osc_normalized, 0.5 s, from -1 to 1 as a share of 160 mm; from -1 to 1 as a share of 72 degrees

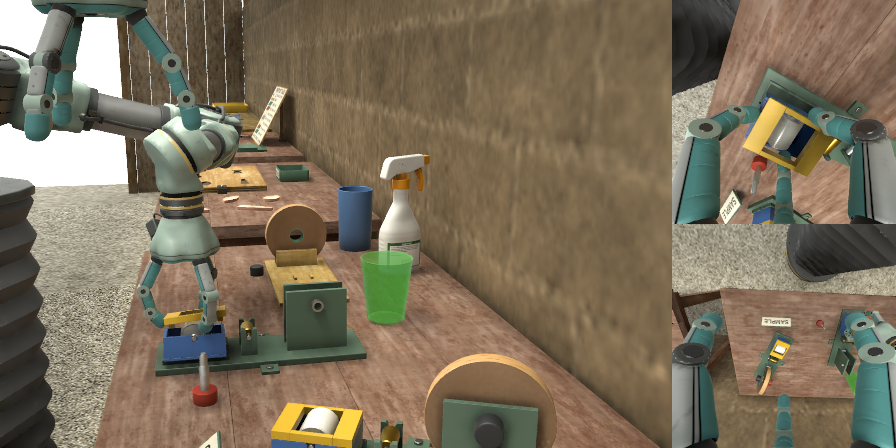R 446 -78 373, 0 0 -100, 0 100 0, 142, tips 0 -82 147, 71 41 147, -71 41 147. L 367 214 68, 2 0 -100, 5 100 0, 64, tips 0 40 146, 36 -18 146, -35 -20 146. Base. Camera 826 -623 420, -27 94 -23, 96 28 0

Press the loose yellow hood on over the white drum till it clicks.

[-0.003, -0.001, 0.001, 0.000, 0.000, 0.000, -1.00, 0.000, 0.000, 0.000, 0.000, 0.000, 0.000, 0.000, 0.000, 0.000, 0.000, -0.003, 0.006, 0.000, 0.000, 0.000, 0.32, 0.000, 0.009, 0.005, -0.003, -0.025, 0.003, 0.000, 0.004, 0.003, 0.000, 0.000, 0.000]
